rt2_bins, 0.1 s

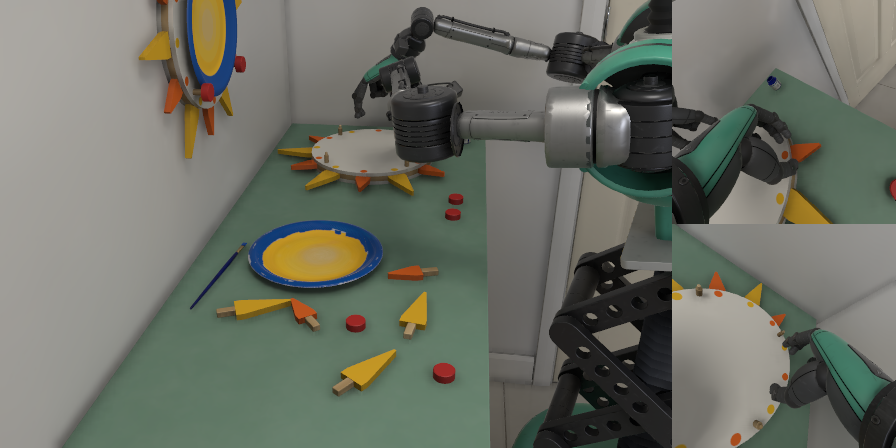R 659 -287 87, -8 -2 -100, 99 12 -9, 63, tips 15 22 124, 24 103 125, 6 97 125, -10 40 66, -21 39 60. L 502 -172 57, -1 -4 -100, 0 100 -4, 32, tips 16 -23 124, 24 -70 125, 6 -70 125, -10 -40 66, -22 -39 59. Base. Camera 18 1131 603, 42 -78 -46, -89 -46 -3

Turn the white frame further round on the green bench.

0 121 125 128 128 125 142 101 128 132 128 128 123 128 128 124 128 128 128 128 128 128 128 130 129 129 130 127 143 170 128 128 128 128 128 128 128 128 128 128 128 128 128 128 128 128 128 128
